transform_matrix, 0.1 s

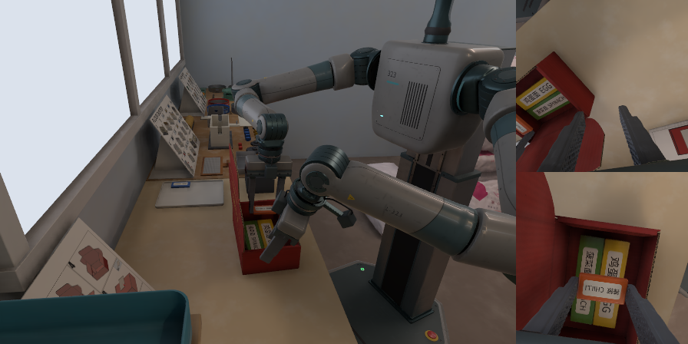R 547 -64 113, 6 -2 -100, -96 26 -6, 69. L 645 168 173, 16 -41 -90, 68 70 -20, 50. Base. Camera 915 667 644, -38 -81 -45, -91 42 1
right matrix: -0.263 -0.963 0.058 0.547 -0.965 0.262 -0.023 -0.064 0.007 -0.062 -0.998 0.113; gripper: 0.069
left matrix: -0.715 0.681 0.158 0.645 0.579 0.703 -0.413 0.168 -0.392 -0.204 -0.897 0.173; gripper: 0.050
base: 0.000 0.000 0.000

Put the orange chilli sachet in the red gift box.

right matrix: -0.263 -0.964 0.050 0.563 -0.965 0.263 -0.010 -0.019 -0.003 -0.051 -0.999 0.082; gripper: 0.060
left matrix: -0.715 0.681 0.158 0.644 0.579 0.703 -0.414 0.168 -0.393 -0.205 -0.896 0.173
